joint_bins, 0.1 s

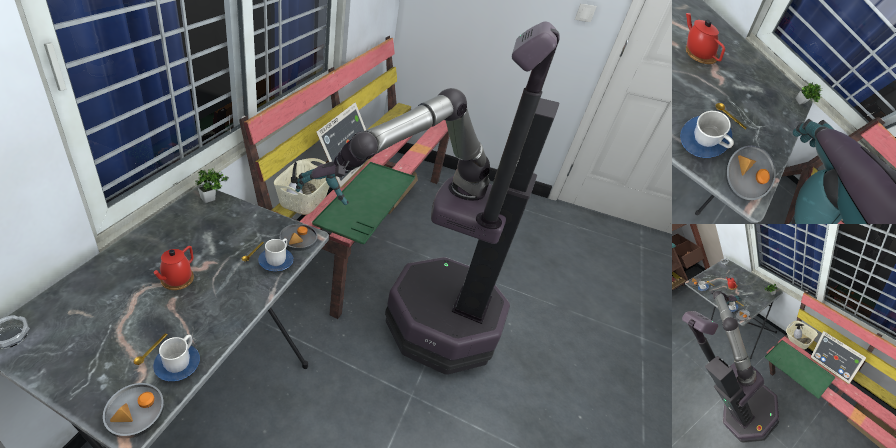R joints -62 36 4 62 -37 66 70, 418 523 944, 0 0 -100, 100 9 0, 96, tips 15 -33 110, 21 126 110, 4 127 111, -12 127 108, -30 122 87. Torso joints 501. Base. Camera -124 1572 1771, 33 -71 -62, -88 -46 7

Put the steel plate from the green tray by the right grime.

done
